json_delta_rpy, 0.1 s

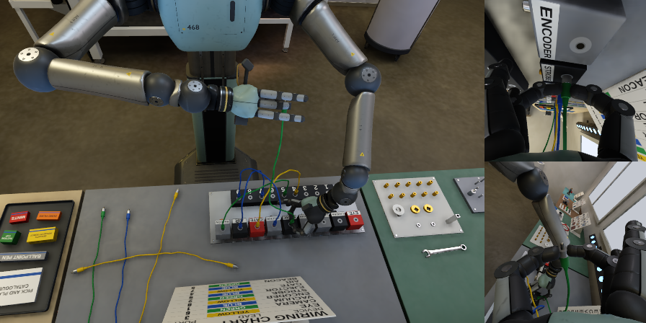R 459 176 524, 0 99 -16, 77 10 63, 6, tips 0 -15 127, 23 86 142, 0 8 130, -23 78 145. L 588 245 69, 3 -58 -81, 100 9 -3, 7, tips 0 14 128, 23 -78 145, 0 -11 130, -23 -77 145. Base. Camera 975 -16 1049, -56 10 -83, 10 99 5

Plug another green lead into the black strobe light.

{"right": {"position": {"x": 0.4, "y": -0.1, "z": -0.1}, "grip": 0.00}, "left": {"position": {"x": 0.5, "y": -0.5, "z": 2.4}, "grip": 0.00}}
